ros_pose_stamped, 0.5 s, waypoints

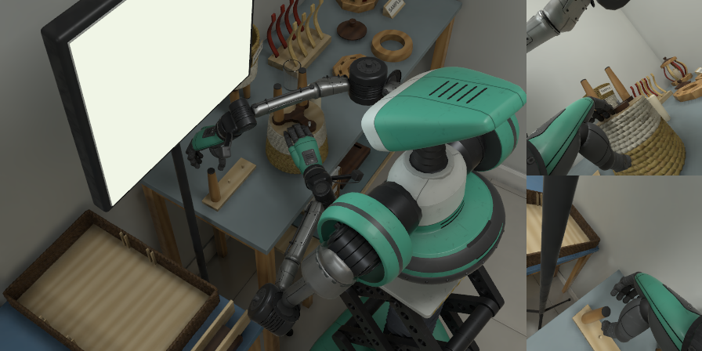R 556 171 163, -1 -1 -100, 87 50 -1, 47, tips 14 16 124, 21 78 125, 4 78 125, -12 78 122, -28 80 109. L 442 -79 115, 63 -42 -65, -59 28 -76, 78, tips 15 0 124, 21 -93 125, 4 -94 125, -12 -94 121, -28 -95 107. Base. Camera -351 832 1506, 45 -43 -78, -72 -69 -4
right_pose: {position: {x: 0.5556, y: 0.1712, z: 0.1635}, orientation: {x: -0.501, y: -0.866, z: 0.005, w: 0.002}}
right_gripper: {position: 0.0468}
right_thumb: {thumb_x: 0.0144, thumb_y: 0.0159, thumb_z: 0.1243}
right_index: {index_x: 0.0211, index_y: 0.0778, index_z: 0.1250}
right_middle: {middle_x: 0.0040, middle_y: 0.0775, middle_z: 0.1249}
right_ring: {ring_x: -0.0122, ring_y: 0.0781, ring_z: 0.1219}
right_little: {little_x: -0.0276, little_y: 0.0803, little_z: 0.1090}
left_pose: {position: {x: 0.4417, y: -0.0787, z: 0.1149}, orientation: {x: -0.468, y: 0.779, z: -0.376, w: 0.182}}
left_gripper: {position: 0.0781}
left_thumb: {thumb_x: 0.0152, thumb_y: -0.0003, thumb_z: 0.1241}
left_index: {index_x: 0.0209, index_y: -0.0931, index_z: 0.1253}
left_middle: {middle_x: 0.0037, middle_y: -0.0936, middle_z: 0.1250}
left_ring: {ring_x: -0.0123, ring_y: -0.0943, ring_z: 0.1212}
left_little: {little_x: -0.0280, little_y: -0.0954, little_z: 0.1068}
base: {forward: 0.0000, left: 0.0000, turn_left: 0.000}

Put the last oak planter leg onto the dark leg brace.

right_pose: {position: {x: 0.5568, y: 0.1697, z: 0.1335}, orientation: {x: -0.501, y: -0.865, z: 0.004, w: 0.003}}
right_gripper: {position: 0.0469}
right_thumb: {thumb_x: 0.0145, thumb_y: 0.0156, thumb_z: 0.1243}
right_index: {index_x: 0.0210, index_y: 0.0780, index_z: 0.1250}
right_middle: {middle_x: 0.0040, middle_y: 0.0777, middle_z: 0.1250}
right_ring: {ring_x: -0.0122, ring_y: 0.0780, ring_z: 0.1218}
right_little: {little_x: -0.0276, little_y: 0.0801, little_z: 0.1090}
left_pose: {position: {x: 0.4421, y: -0.0780, z: 0.1091}, orientation: {x: -0.470, y: 0.782, z: -0.369, w: 0.176}}
left_gripper: {position: 0.0635}
left_thumb: {thumb_x: 0.0152, thumb_y: 0.0002, thumb_z: 0.1247}
left_index: {index_x: 0.0216, index_y: -0.0916, index_z: 0.1261}
left_middle: {middle_x: 0.0031, middle_y: -0.0831, middle_z: 0.1245}
left_ring: {ring_x: -0.0120, ring_y: -0.0937, ring_z: 0.1214}
base: {forward: 0.0000, left: -0.0001, turn_left: 0.000}
